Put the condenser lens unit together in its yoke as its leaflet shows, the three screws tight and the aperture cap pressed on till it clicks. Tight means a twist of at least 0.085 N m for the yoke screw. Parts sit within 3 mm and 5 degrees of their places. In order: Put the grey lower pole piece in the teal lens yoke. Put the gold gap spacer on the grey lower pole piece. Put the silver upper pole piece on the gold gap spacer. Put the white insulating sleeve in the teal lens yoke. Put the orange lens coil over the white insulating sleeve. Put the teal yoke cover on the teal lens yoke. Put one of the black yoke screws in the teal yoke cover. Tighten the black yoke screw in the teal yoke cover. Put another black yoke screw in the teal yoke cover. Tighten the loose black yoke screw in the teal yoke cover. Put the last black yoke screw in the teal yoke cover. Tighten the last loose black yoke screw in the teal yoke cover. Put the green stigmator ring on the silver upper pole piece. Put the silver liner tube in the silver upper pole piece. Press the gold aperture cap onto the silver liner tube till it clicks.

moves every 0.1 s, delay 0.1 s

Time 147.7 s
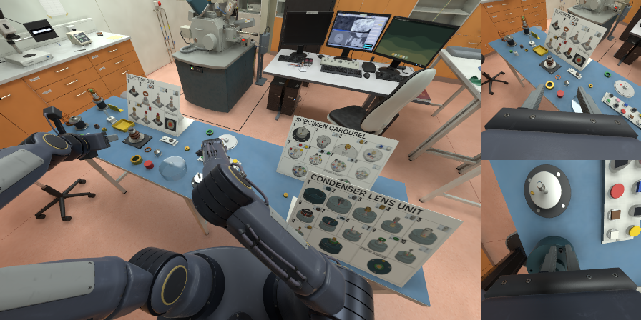C551 R477670353501600500542500591017e494573286 L382602356480557579597500525066e422540241

R501500499500447500500
R501499499501447500500
R501499499500446500500
R501499499500447500500
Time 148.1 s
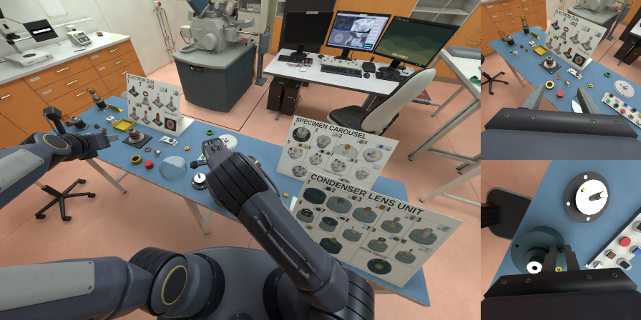C551 R477670353500600500464500593017e500569290 L382602355480557579597500525066e422540241

R501500499500447500500e512496509
R501499499500447500500
R500499499499447500500
R501499499499448500500
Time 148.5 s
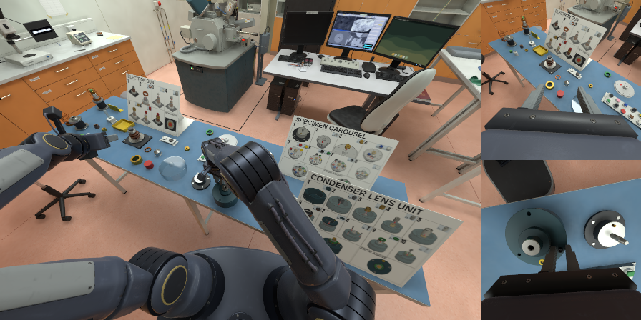C551 R477670353501600500408500538017e506567295 L382602355480557579597500525066e422540241

R501499499500448500500
R501499499500448500500
R501499499500446500500
R501499499500446500500
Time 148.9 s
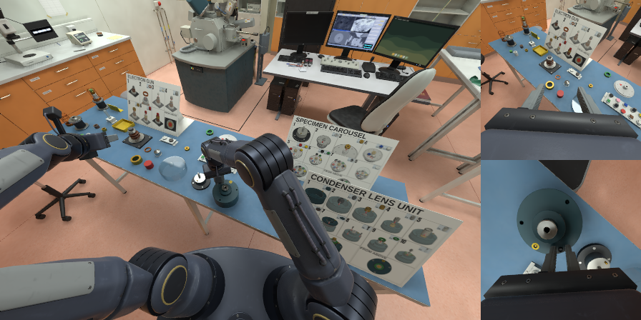C551 R477670353501600500408501460017e513566300 L382602355480557579597500525066e422540241

R501500499499447500500e512502510
R501500499499448500500
R501499499500448501500
R501499499500447501500
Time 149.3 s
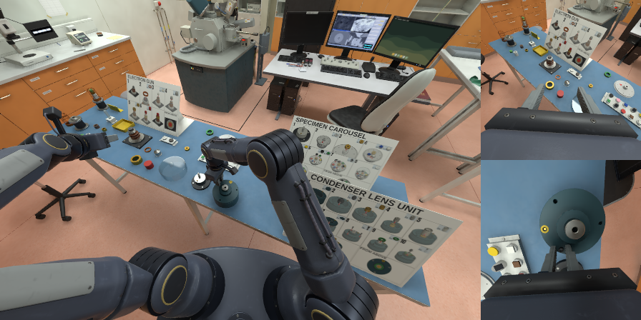C551 R477670353501600500466500406017e519566304 L382602355480557579597500525066e422540241

R501499499500448500500
R500499499500447500500
R500499499500447500500
R501499499500446500500
